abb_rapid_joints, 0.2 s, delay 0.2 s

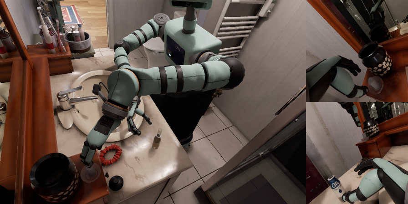R joints 89 6 -77 74 -151 17 -65, 442 324 76, -39 84 -37, 91 42 0, 58, tips 13 4 105, 20 74 105, 5 75 105. L joints -51 143 60 73 97 -72 101, 650 440 217, 21 7 -98, -67 -72 -20, 36, tips 12 -15 104, 20 -63 105, 6 -64 105. Torso joints 175. Camera 651 661 632, -40 -58 -71, -89 44 14
T_ROB_R: MoveAbsJ [88.7,5.8,-77.4,74.0,-151.2,17.2,-64.9], vmax, fine, tool0;
T_ROB_R: g_MoveTo 57.6;
T_ROB_R: Set_thumb [13.1,4.3,104.9];
T_ROB_R: Set_index [20.4,74.3,105.5];
T_ROB_R: Set_middle [5.1,74.7,105.4];
T_ROB_L: MoveAbsJ [-50.8,143.1,60.2,73.0,96.6,-72.1,100.6], vmax, fine, tool0;
T_ROB_L: g_MoveTo 35.7;
T_ROB_L: Set_thumb [12.1,-15.4,104.2];
T_ROB_L: Set_index [20.0,-63.5,105.2];
T_ROB_L: Set_middle [5.7,-63.9,105.2];
Set_torso [175.5];

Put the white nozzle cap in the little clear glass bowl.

T_ROB_R: g_MoveTo 58.3;
T_ROB_R: Set_thumb [12.9,4.4,104.9];
T_ROB_R: Set_index [20.3,74.7,105.5];
T_ROB_R: Set_middle [5.6,74.9,105.4];
T_ROB_L: MoveAbsJ [-49.5,143.0,60.3,72.9,97.8,-73.5,100.1], vmax, fine, tool0;
T_ROB_L: Set_thumb [12.2,-15.2,104.2];
T_ROB_L: Set_index [20.0,-63.3,105.2];
T_ROB_L: Set_middle [5.7,-64.0,105.1];
